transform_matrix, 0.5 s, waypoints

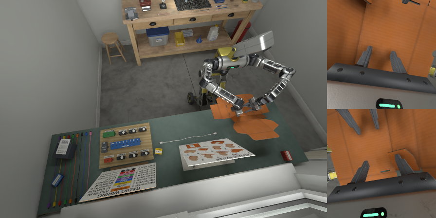R 514 -64 917, 0 42 -91, 100 0 0, 70. L 488 48 878, 1 -43 -90, -100 -3 0, 49. Base. Camera 840 -761 1941, -39 5 -92, 14 99 0
right matrix: 0.003 1.000 -0.003 0.514 0.907 -0.002 0.421 -0.064 0.421 -0.004 -0.907 0.917; gripper: 0.070
left matrix: 0.022 -1.000 0.013 0.488 -0.903 -0.025 -0.428 0.048 0.428 -0.002 -0.904 0.878; gripper: 0.049
base: 0.000 0.000 0.000

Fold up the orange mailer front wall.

right matrix: -0.022 0.992 0.125 0.457 0.939 -0.023 0.344 -0.111 0.344 0.125 -0.931 0.947; gripper: 0.025
left matrix: 0.022 -1.000 0.005 0.487 -0.908 -0.022 -0.419 0.048 0.419 0.005 -0.908 0.865
